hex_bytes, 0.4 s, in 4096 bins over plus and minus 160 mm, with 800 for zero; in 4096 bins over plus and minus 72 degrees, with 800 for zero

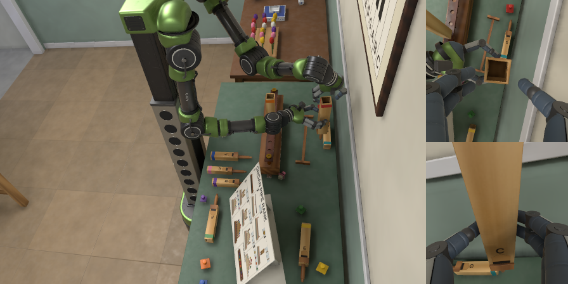R 313 1209 1113, 97 25 -8, -10 7 -99, 35, tips 0 -25 144, 12 27 146, -12 27 146. L 316 1065 1087, 2 95 32, 100 0 -6, 59, tips 0 39 146, 12 -38 146, -12 -38 146. Base. Camera 1481, -11 76 64, 99 14 0

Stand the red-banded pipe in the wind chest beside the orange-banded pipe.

800800800800800800D638007F580C8007F38008008008008027FE8E4800800800873800800800800800800800800800800800800
